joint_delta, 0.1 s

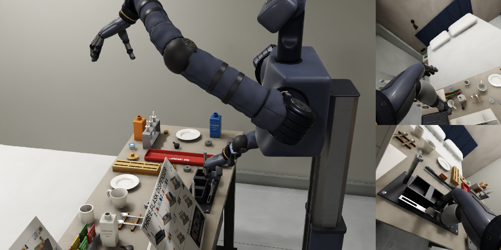R joints -42 18 4 113 -7 -34 31, 274 -337 54, 4 -6 -100, 97 -22 6, 0, tips 16 39 124, 24 52 125, 7 53 124, -10 43 56, -22 42 51. L joints 119 -7 -84 55 -101 91 -119, 590 -110 677, 0 0 -100, -100 0 0, 96, tips 15 12 123, 21 -106 124, 4 -106 125, -13 -107 122, -28 -104 102. Torso joints 890. Base. Camera 271 1396 1183, 5 -89 -45, -100 -5 -2

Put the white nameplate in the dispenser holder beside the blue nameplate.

R498526499484545524508500t504516494i497490496m499493496r500500500l500500500 L500501500500500500500500 B500500500
